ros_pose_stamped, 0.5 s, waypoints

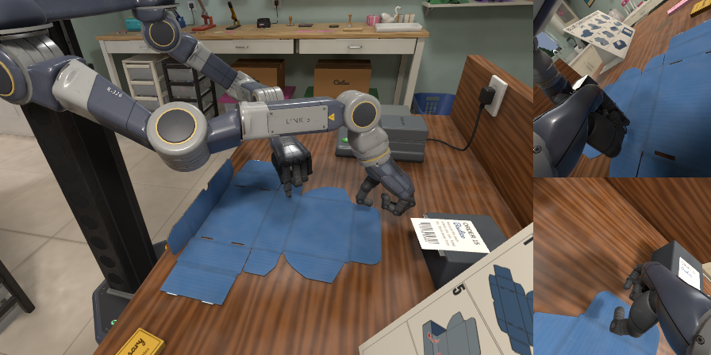R 704 -60 24, -19 -1 -98, 98 5 -19, 20, tips 16 22 106, 17 71 107, 6 43 74, -10 40 66, -21 39 59. L 504 -40 27, 17 -24 -96, -56 77 -29, 0, tips 21 -44 80, 17 -46 124, 6 -44 74, -10 -40 66, -22 -39 59. Base. Camera 634 -615 448, -26 80 -54, 96 28 -4
right_pose: {position: {x: 0.7035, y: -0.0598, z: 0.0236}, orientation: {x: -0.685, y: -0.722, z: 0.068, w: 0.067}}
right_gripper: {position: 0.0201}
right_thumb: {thumb_x: 0.0163, thumb_y: 0.0222, thumb_z: 0.1059}
right_index: {index_x: 0.0170, index_y: 0.0713, index_z: 0.1074}
right_middle: {middle_x: 0.0063, middle_y: 0.0432, middle_z: 0.0743}
right_ring: {ring_x: -0.0100, ring_y: 0.0403, ring_z: 0.0660}
right_little: {little_x: -0.0215, little_y: 0.0391, little_z: 0.0594}
left_pose: {position: {x: 0.5036, y: -0.0404, z: 0.0269}, orientation: {x: -0.305, y: 0.941, z: -0.142, w: 0.043}}
left_gripper: {position: 0.0000}
left_thumb: {thumb_x: 0.0211, thumb_y: -0.0441, thumb_z: 0.0802}
left_index: {index_x: 0.0174, index_y: -0.0465, index_z: 0.1240}
left_middle: {middle_x: 0.0061, middle_y: -0.0438, middle_z: 0.0741}
left_ring: {ring_x: -0.0102, ring_y: -0.0402, ring_z: 0.0664}
left_little: {little_x: -0.0225, little_y: -0.0391, little_z: 0.0594}
base: {forward: 0.0000, left: 0.0000, turn_left: 0.000}

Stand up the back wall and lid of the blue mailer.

right_pose: {position: {x: 0.7023, y: -0.0597, z: 0.0223}, orientation: {x: -0.686, y: -0.722, z: 0.068, w: 0.067}}
right_gripper: {position: 0.0200}
right_thumb: {thumb_x: 0.0164, thumb_y: 0.0229, thumb_z: 0.1056}
right_index: {index_x: 0.0166, index_y: 0.0714, index_z: 0.1075}
right_middle: {middle_x: 0.0062, middle_y: 0.0433, middle_z: 0.0741}
right_ring: {ring_x: -0.0101, ring_y: 0.0406, ring_z: 0.0659}
right_little: {little_x: -0.0212, little_y: 0.0391, little_z: 0.0594}
left_pose: {position: {x: 0.5031, y: -0.0403, z: -0.0042}, orientation: {x: -0.305, y: 0.941, z: -0.143, w: 0.043}}
left_thumb: {thumb_x: 0.0211, thumb_y: -0.0443, thumb_z: 0.0801}
left_index: {index_x: 0.0176, index_y: -0.0476, index_z: 0.1247}
left_middle: {middle_x: 0.0061, middle_y: -0.0438, middle_z: 0.0740}
left_ring: {ring_x: -0.0102, ring_y: -0.0402, ring_z: 0.0663}
left_little: {little_x: -0.0224, little_y: -0.0391, little_z: 0.0593}
base: {forward: -0.0002, left: -0.0002, turn_left: 0.000}
